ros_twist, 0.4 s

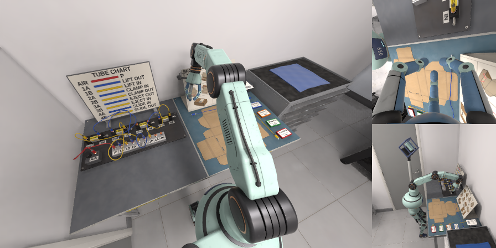R 585 -49 189, -33 26 -91, 71 -56 -42, 27, tips 0 -21 147, 18 11 147, -18 11 147. Base. Head -20 53. Camera 39 184 709, 56 -21 -80, -34 -94 0

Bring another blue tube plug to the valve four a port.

twist: {linear: {x: -0.016, y: -0.104, z: -0.081}, angular: {x: 0.36, y: 0.27, z: -1.06}}
gripper: {position: 0.026}
thumb: {thumb_x: 0.000, thumb_y: 0.000, thumb_z: 0.000}
index: {index_x: 0.000, index_y: 0.000, index_z: 0.000}
middle: {middle_x: 0.000, middle_y: 0.000, middle_z: 0.000}
cmd_vel: {linear: {x: 0.000, y: 0.000}, angular: {z: 0.000}}
head: {pan: 0.00, tilt: 0.00}
